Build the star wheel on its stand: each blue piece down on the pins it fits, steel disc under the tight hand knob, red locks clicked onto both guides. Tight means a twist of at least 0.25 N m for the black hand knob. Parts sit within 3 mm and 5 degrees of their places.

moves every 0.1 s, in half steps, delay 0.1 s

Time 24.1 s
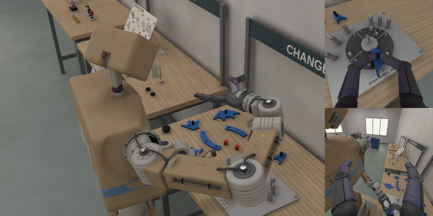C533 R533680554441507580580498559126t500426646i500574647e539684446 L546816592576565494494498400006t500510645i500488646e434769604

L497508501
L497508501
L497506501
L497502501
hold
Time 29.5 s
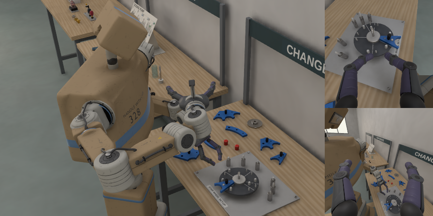C533 R513680557498507600600498502126t500426646i500574647e456684464 L539810615552567446428500431026t500522646i500479646e454767684

hold
hold
hold
hold
hold
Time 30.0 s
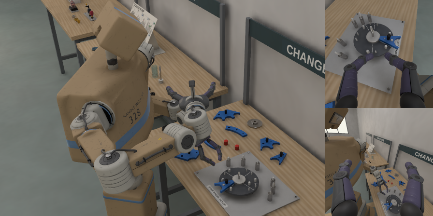C533 R513680556498507600600498503126t500426646i500574647e456684464 L539810615552567446428500431026t500522646i500479646e453767684

L495482522500502500500
L490468548500504500500
L481466586502510501500
L475474614501514503500
L472484630501514503500
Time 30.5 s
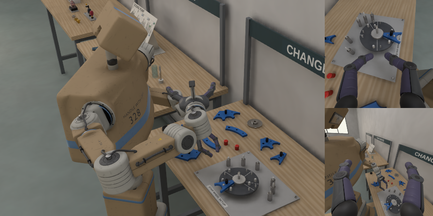C533 R513680556498507600600498503126t500426646i500574647e456684464 L537805627549567445425501434026t500522646i500479646e454763694

L472490636501514503500
L473496635501516503500
L471500634501516503500
L472504632502516501500
L473506633502514501500
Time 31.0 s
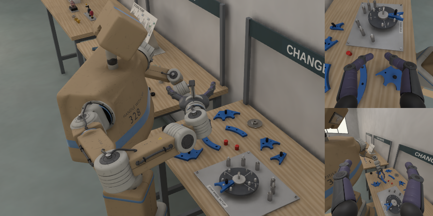C533 R513680557498507600600498503126t500426646i500574647e456684464 L530804662540569440417500445026t500522646i500479646e452744719

L475510629504514502500
L472514632504514502500
L473518628502514501500
L473522628502514501500
L473532624504514502500
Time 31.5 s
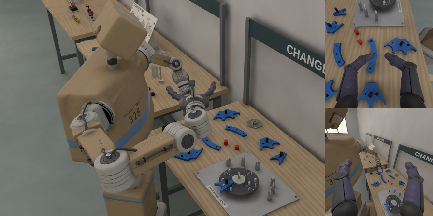C533 R513680557498507600600498503126t500426646i500574647e456684464 L524808696532570436410500456026t500522646i500479646e455729730

L475538616504514502500
L480536588504510502500
L487534564504506500500
L489532543503504499500
L491526529
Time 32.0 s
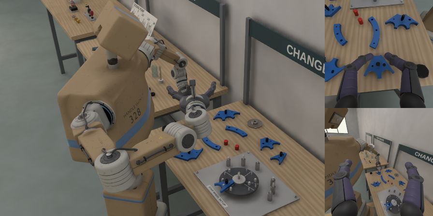C533 R513680557498507600600498502126t500426646i500574647e456684464 L519817719525571434407500464026t500522646i500479646e475725732

L494518513504502502500
L495512502
hold
L496498498500500500500
hold
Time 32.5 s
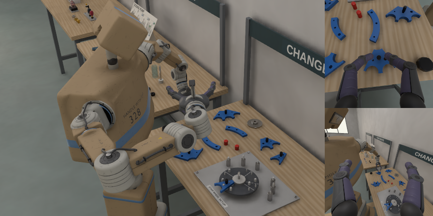C533 R513680557498507600600498503126t500426646i500574647e456684464 L519821723524572435406500465026t500522646i500479646e481728729

hold
hold
hold
L495496496
L496496494
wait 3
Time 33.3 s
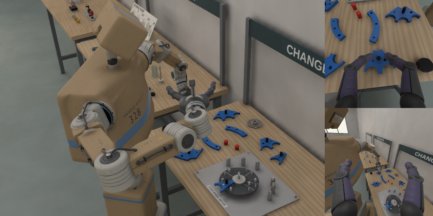C533 R513680557498507600600498503126t500426646i500574647e456684464 L519821722524572435406500465026t500522646i500479646e481728729

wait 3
L498510499
L498524499502500501500t500494500i500505500
L499532497t500498499i500503499
L498534499t500491497i500513496
L498524499t500496500i500504500
L498512499t500498501
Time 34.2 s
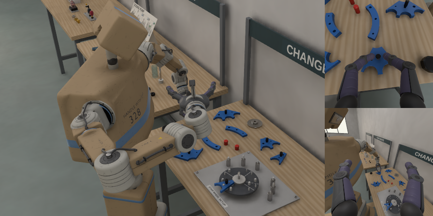C533 R513680557498507600600498503126t500426646i500574647e456684464 L519827722524572435406500466016t500517645i500484645e484733725

Lt500499502i500495502
Lt500499500i500501500
Lt500491496i500514494
Lt500484492i500526488
L499494497t500481490i500528485
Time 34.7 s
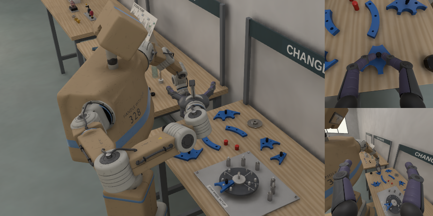C533 R513680557498507600600498503126t500426646i500574647e456684464 L519829722524572435406500465009t500513645i500487645e485736723

L499480488500498500500i500526486
L501462478500496500500t500483492i500523488
L502458466500496500500t500487494i500520489
L506462457498494499500e440472526
L506470461498494499500t500504502i500498502e448480518
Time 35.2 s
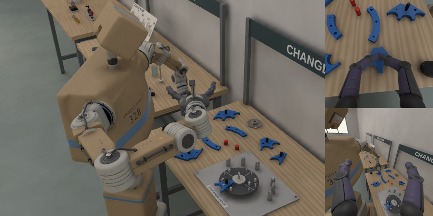C533 R513680557498507600600498503126t500426646i500574647e456684464 L519825718525573436407500463000t500507643i500496642e480730728

L505482480t500495499i500509497
Lt500503502i500496502
Lt500503502i500494503
hold
hold
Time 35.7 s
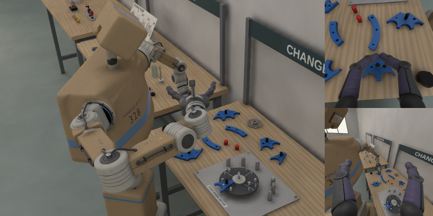C533 R513680557498507600600498503126t500426646i500574647e456684464 L521821714527572436408500461000t500510645i500493645e473728731

L493496506498502499500
L492496514495504498500t500506500i500493500
L493496521493506497500t500510500i500489500
L496494524495506496500t500509500
L495494522497506497500
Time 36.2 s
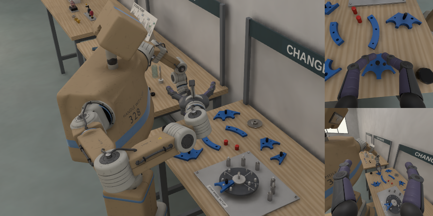C533 R513680557498507600600498503126t500426646i500574647e456684464 L520821716526569433407500463015t500516646i500485646e478728730

L494496513
hold
hold
hold
L496496498
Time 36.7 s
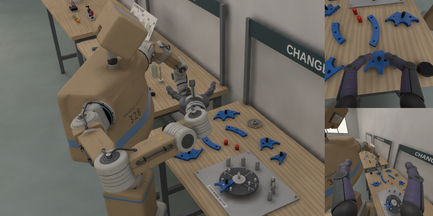C533 R513680557498507600600498503126t500426646i500574647e456684464 L519821719526568431406500465026t500521646i500479647e482729728

hold
L496498498
L497512497
L497526497t500495500i500506500
L497534497i500510500
L496532498t500495500i500505500
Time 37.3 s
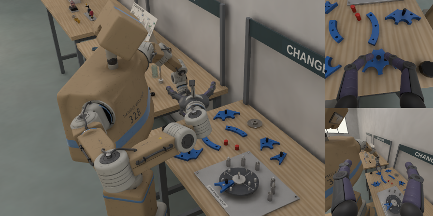C533 R513680557498507600600498503126t500426646i500574647e456684464 L519825719525568431406500466021t500519646i500481647e483731727

L498524499t500495500i500505500
L499512497t500495500i500503500
Lt500496498i500508497
Lt500497498i500508497
Lt500494498i500512496
L498498499500502500500t500493498i500511496
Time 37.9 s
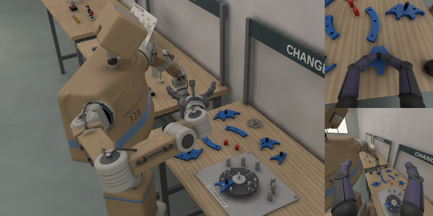C533 R513680557498507600600498503126t500426646i500574647e456684464 L519829719525568431406500466009t500513645i500488646e485738722

Lt500492497i500512496
Lt500491496i500513495
L496494498500498500500t500490496i500514494
L498480490500496500500t500489496i500515493
L501462478500494500500t500489495i500517492
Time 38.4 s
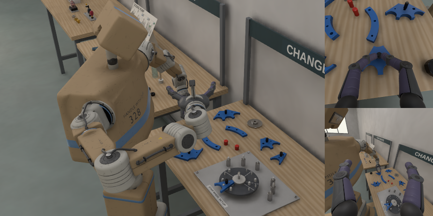C533 R513680557498507600600498503126t500426646i500574647e456684464 L519829719525568431406500466007t500513645i500489646e486738722

L504456462500494500500
L506460452500494500500e436470530
L509464451500494500500t500504503i500493503e436478522
L511466455498492499500e440486511
L511474457498492499500t500503502e451496502
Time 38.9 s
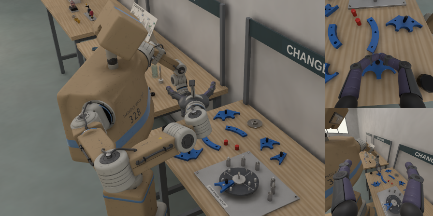C533 R513680557498507600600498503126t500426646i500574647e456684464 L521821710528569433408500461000t500508644i500495644e472729730

L505484474
hold
hold
L496486505500500500500
L493478515t500506500i500494500
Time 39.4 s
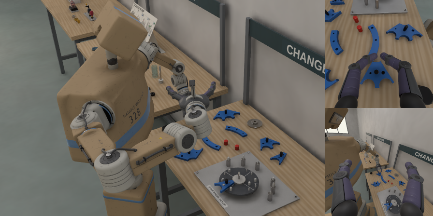C533 R513680557498507600600498503126t500426646i500574647e456684464 L522818705531568434410499457006t500511646i500489646e466729731

L488488532t500510500i500490500
L485508544499500497500
L487524538
L493530525
L498524510
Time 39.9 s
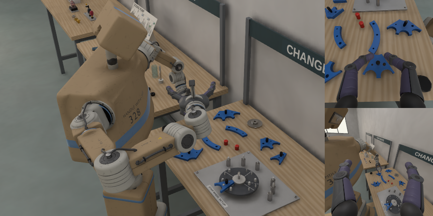C533 R513680557498507600600498503126t500426646i500574647e456684464 L520819713531568433410500457025t500521646i500480646e470728731

L497512501
L496504498
hold
hold
hold
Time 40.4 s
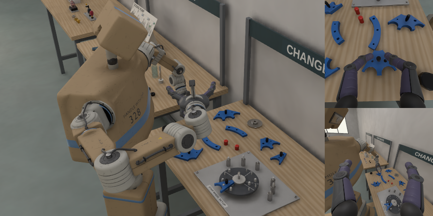C533 R513680557498507600600498503126t500426646i500574647e456684464 L520823714531568433410500457026t500521646i500479647e474730729

hold
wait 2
L498510499503502499500
L498526499t500495500i500506500
L500534500i500510500
L501534498t500495500i500505500
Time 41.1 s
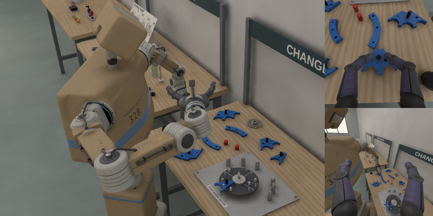C533 R513680557498507600600498503126t500426646i500574647e456684464 L520827714531568434409501458021t500519646i500482647e476732728

L498522499t500495500i500505500
L496512498t500499500i500501500
Lt500494497i500510496
Lt500487494i500522490
L498498499t500480490i500531483
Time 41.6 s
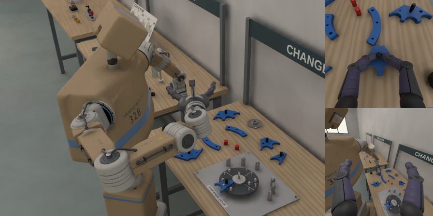C533 R513680557498507600600498503126t500426646i500574647e456684464 L520831714531568434409501458010t500514645i500488646e481737724

Li500529484
Lt500480490
L496494498
L497476497500498500500
L497452492
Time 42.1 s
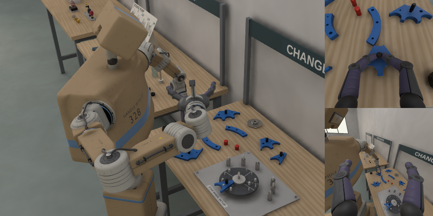C533 R513680557498507600600498503126t500426646i500574647e456684464 L520831714531569434409500458007t500513645i500490646e481737724

L498432484500498500500e437450538
L503422475500496500500e426446537
L508418462498494499500e424458523
L513418442498490499500
L516422424499486497500
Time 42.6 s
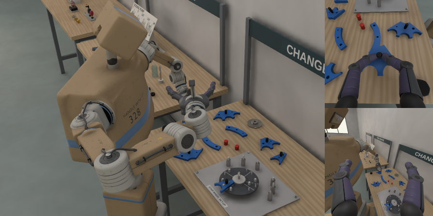C533 R513680557498507600600498503126t500426646i500574647e456684464 L521814708533569436411500454007t500513645i500490646e465726732

L520434410499482497500
L521448400499480497500
L525464391499478497500
L526476387499478497500
L524486388499478497500
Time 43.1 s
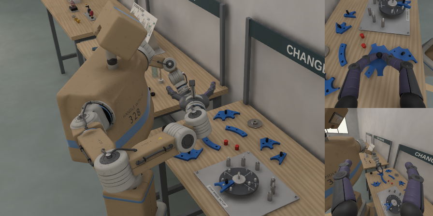C533 R513680557498507600600498503126t500426646i500574647e456684464 L527802684544569443421501439007t500513645i500490646e446730727

L523494390499478497500
L524498388499478497500e505562454
L523504390498480499500e513564447
L522508387500478500500e509576425
L524512388501478498500
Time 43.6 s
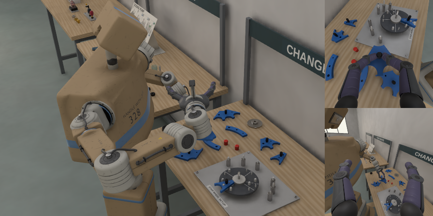C533 R513680557498507600600498503126t500426646i500574647e456684464 L534802655555568452434501425007t500513645i500490646e445746715

L523516390501478498500
L522518392500478500500
L521520389500478500500
L523524390500478500500
L522528392501478498500
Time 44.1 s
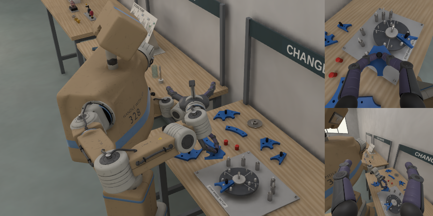C533 R513680556498507600600498503126t500426646i500574647e456684464 L541806627564568464450501413007t500513645i500490646e442764681

L522528398501480498500e525508384
L515524417503482499500e542508436
L511522446503486499500e544508469
L504520476e528506486
L500516496
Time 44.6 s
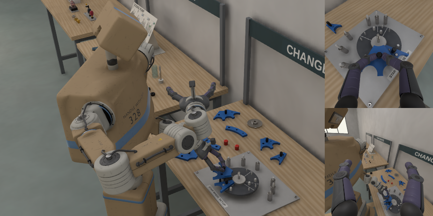C533 R513680556498507600600498503126t500426646i500574647e456684464 L545813605569568474464501407007t500513645i500490646e448767656

hold
hold
L498500504
hold
hold
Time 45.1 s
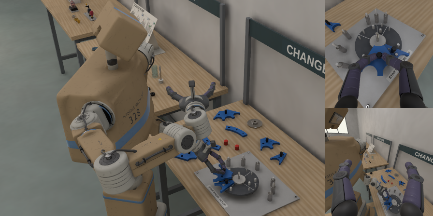C533 R513680556498507600600498503126t500426646i500574647e456684464 L545815605569568475464501407007t500513645i500490646e449768655

hold
L498496504
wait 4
L498498504
L499498506
hold
L500498504
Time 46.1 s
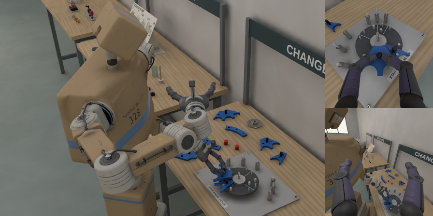C533 R513680556498507600600498503126t500426646i500574647e456684464 L545815605569568475464501407007t500513645i500490646e449768656

hold
hold
hold
L499498502499498502500
L501500503499496502500
L501504503
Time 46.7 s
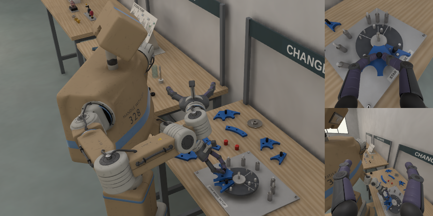C533 R513680556498507600600498503126t500426646i500574647e456684464 L546815605568569475465501406007t500513645i500490646e449768656

L499506502
L499508502
L498508504
L498508504
L498508504
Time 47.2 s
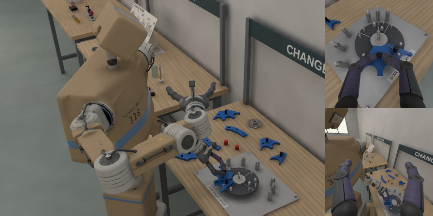C533 R513680556498507600600498503126t500426646i500574647e456684464 L546818605568569476466501406007t500513645i500490646e450768655

L499510502
L498508504
L498504504
hold
L498502504499500502500
hold
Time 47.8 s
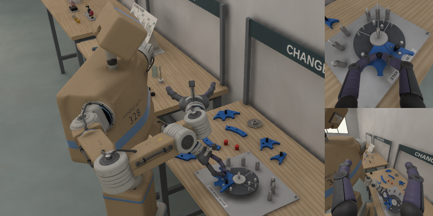C533 R513680556498507600600498503126t500426646i500574647e456684464 L546820605569568475466501406007t500513645i500490646e450768655

hold
L498500504t500485493i500522489
Lt500495498i500508497
L498498504t500501500i500499500
L498492504t500503500i500497500
L499470506t500504500i500495500
L500444515500498500500t500507500i500491500
